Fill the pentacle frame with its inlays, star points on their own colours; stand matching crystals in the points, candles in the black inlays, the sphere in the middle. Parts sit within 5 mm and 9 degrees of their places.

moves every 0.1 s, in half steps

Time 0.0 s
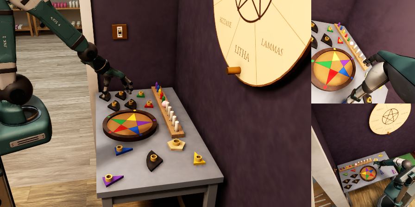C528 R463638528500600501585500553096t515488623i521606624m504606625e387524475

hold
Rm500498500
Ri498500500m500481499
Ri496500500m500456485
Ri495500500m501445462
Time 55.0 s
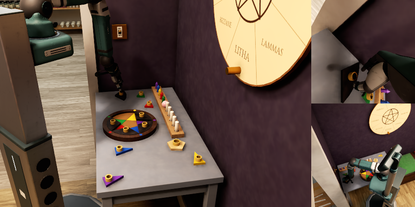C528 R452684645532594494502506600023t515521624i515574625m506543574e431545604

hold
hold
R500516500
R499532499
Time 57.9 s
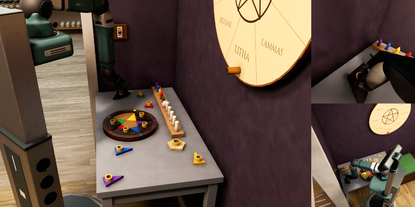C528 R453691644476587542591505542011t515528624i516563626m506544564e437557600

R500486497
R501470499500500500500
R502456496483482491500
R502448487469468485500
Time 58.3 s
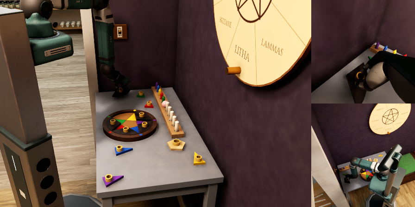C528 R453684643476590537589505546011t515528624i516563626m506544564e437552601

R504452478460458483500
R504462469457454483500
R504472463457452486500
R504482463459450488500
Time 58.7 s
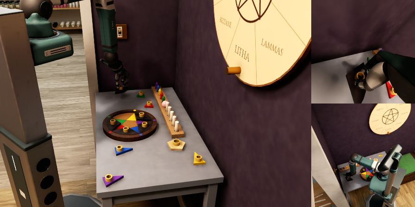C528 R454677634482598500570513571011t515528624i516563626m506544563e438537599

R504492463459448491500
R504498463461446493500
R503498465463444496500
R503500465466444499500
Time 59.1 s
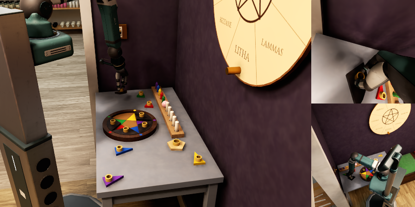C528 R455676625493594467538533587011t516528624i516563626m506544563e439532597

R503500465467444500500
R504502463469442504500
R504502463470442506500
R501502463473440509500
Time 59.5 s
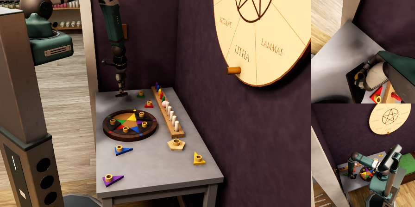C528 R457677616510585448498553585011t516528624i516563626m506544563e440533597

R500502462475440512500
R502502460475442515500
R503500459478442518500
R503500459481442520500
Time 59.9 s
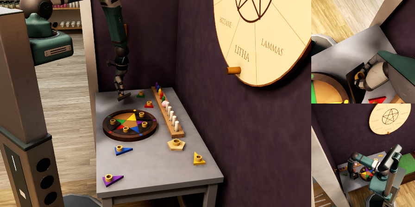C528 R458677607526577442457563565011t516528624i515563626m506544563e442535596

R503500456482442525500
R503500456483442526500
R505498455486444529500
R505498452487446533500
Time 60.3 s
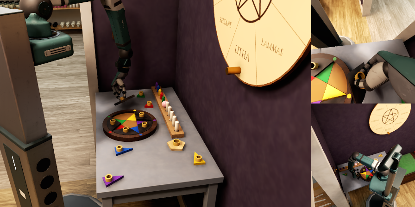C528 R459677597534577446423556531011t516528624i515563626m506544563e445538594

R506498448491446538500
R508498447496450539500
R509496442497452544500
R510498440500456547500
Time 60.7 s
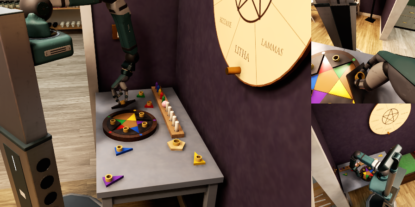C528 R461676585527586456404528497011t516528624i515563626m506544563e451542589

R511508444505464544500
R509520454506472538500
R504530475505482526500
R499532493502492511500
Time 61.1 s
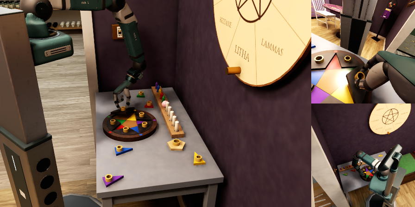C528 R463682576513592463402505479011t516528624i515563626m506544563e458550583

R497520500
hold
hold
hold
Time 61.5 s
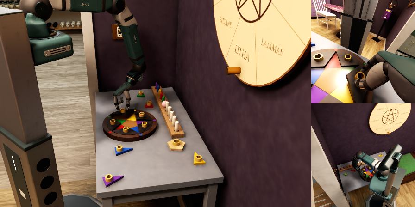C528 R463683577512592463402505479011t516528624i515563626m506544563e458553583

R500504503500498503500
R501510504500496506500
R500514503
R500516500
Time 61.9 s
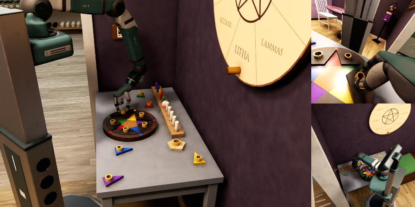C528 R463686577511592463403502477011t516528624i516563626m506544563e457556583

R501516499
R500514497
hold
hold
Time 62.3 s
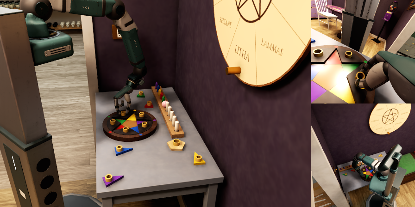C528 R463688577511592463403502477011t516528624i516563626m506544563e457559583

hold
Rt500504499i500496499
Rt500501500i500501500
Rt500498500i500502500
Rt500496500i500504500
Rt500494500i500507500m500500502
Rt500496500i500506500m500499505
